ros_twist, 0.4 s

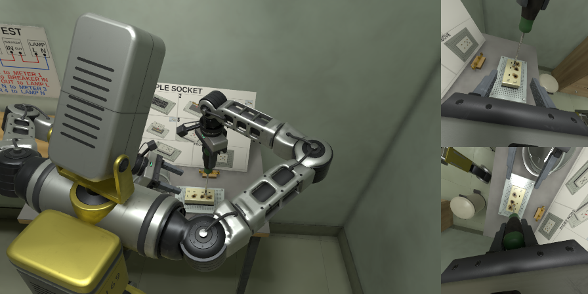R 398 -99 203, 1 0 -100, 64 77 1, 29. L 366 -11 99, 30 -83 -47, -94 -34 0, 70. Base. Camera -283 -329 925, 71 21 -68, 35 -93 8

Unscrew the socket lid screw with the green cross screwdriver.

right_twist: {linear: {x: 0.000, y: 0.000, z: -0.020}, angular: {x: 0.00, y: 0.00, z: 0.31}}
right_gripper: {position: 0.000}
left_twist: {linear: {x: 0.000, y: 0.000, z: 0.000}, angular: {x: 0.00, y: 0.00, z: 0.00}}
left_gripper: {position: 0.070}
cmd_vel: {linear: {x: 0.000, y: 0.000}, angular: {z: 0.000}}
